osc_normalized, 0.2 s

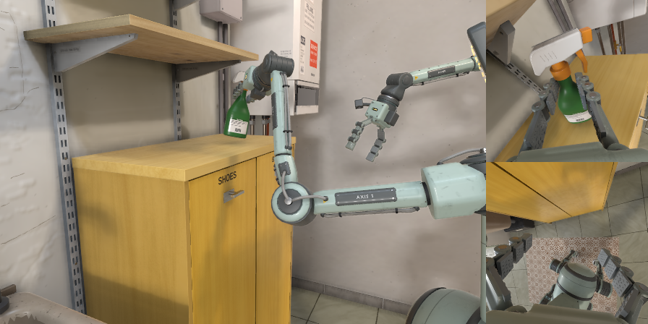R 483 28 1007, 22 38 -90, 9 -92 -37, 116. L 732 284 1185, 93 -23 -28, -31 -91 -28, 33. Camera -132 886 1163, 81 -56 -17, -57 -82 0

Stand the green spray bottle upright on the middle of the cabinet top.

[0.000, 0.000, 0.000, 0.000, 0.000, 0.000, -1.00, -0.009, 0.238, -0.005, -0.173, 0.002, 0.096, 1.00]
